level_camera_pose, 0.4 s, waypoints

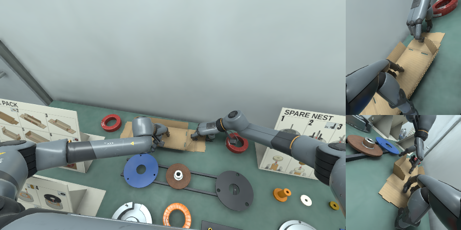R 145 714 398, -13 99 3, -98 -13 15, 24, tips 17 17 108, 26 73 109, 6 44 75, -13 40 67. L -63 694 377, -9 99 -13, -52 -16 -84, 70, tips 17 13 122, 29 -105 124, 6 -44 75, -13 -40 67. Base. Head 6 52. Camera 718, 0 79 62, 100 0 0
R536678349487599503402487515024t500500500i500500500m500500500r500500500 L484673344491599487448484416070t500500500i500500500m500500500r500500500 B500500500 E500500

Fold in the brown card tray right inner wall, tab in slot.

R534676350486599502402486515010t500505498 L484676344489598483448479417072t500500499i501495499 E499499
